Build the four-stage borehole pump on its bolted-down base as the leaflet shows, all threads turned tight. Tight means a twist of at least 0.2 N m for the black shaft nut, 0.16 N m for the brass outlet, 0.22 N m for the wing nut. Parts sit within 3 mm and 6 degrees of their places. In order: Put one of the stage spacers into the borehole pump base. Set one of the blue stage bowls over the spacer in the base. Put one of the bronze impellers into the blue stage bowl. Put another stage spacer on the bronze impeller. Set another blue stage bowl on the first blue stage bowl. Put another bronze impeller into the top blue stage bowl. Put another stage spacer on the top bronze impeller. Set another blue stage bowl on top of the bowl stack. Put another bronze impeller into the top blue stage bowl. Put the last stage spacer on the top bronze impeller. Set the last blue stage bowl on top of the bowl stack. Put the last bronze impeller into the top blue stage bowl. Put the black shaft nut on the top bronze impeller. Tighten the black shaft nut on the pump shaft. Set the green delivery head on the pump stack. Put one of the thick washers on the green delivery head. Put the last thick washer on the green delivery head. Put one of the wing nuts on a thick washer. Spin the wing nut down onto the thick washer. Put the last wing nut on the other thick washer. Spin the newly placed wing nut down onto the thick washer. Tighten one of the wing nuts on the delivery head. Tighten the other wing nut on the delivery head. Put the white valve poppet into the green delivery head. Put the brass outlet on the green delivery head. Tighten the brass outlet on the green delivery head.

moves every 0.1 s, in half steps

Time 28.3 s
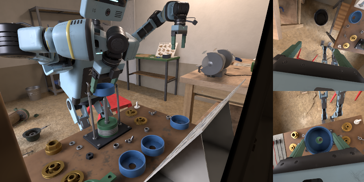C519 R462548401463587533566500575088e407500375 L562517496500600499432499427110e539469569

R500542500
R500556500
R500564500
R500564498e502526496
R500566498500500498500e500526496
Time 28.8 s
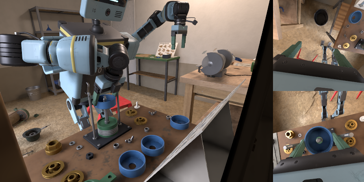C519 R463563401463587533566500575088e407507374 L562517496500600499432499427110e539469569

R500566500e506526498
R500564500
R500558500
R500548500
R500532500
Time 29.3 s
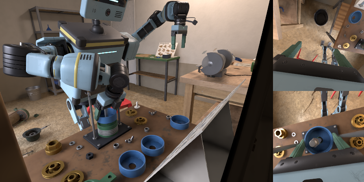C519 R462579401463587533566500575088e409514373 L562517496500600499432499427110e539469569

R500518500
R500512500
R500508500
hold
hold
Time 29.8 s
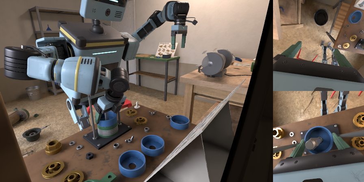C519 R462582401463587534566499575088e409515373 L562517496500600499432499427110e539469569

R500500500500500500500
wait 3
R500500500500500500510
R500500500500500500506
hold
hold
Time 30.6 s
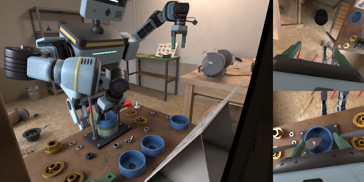C519 R462582401463587534567499575094e409515373 L562517496500600499432499427110e539469569

R500494500
R500478500498500500500
R500454500
R500424500
R500400500500500500460e490454503
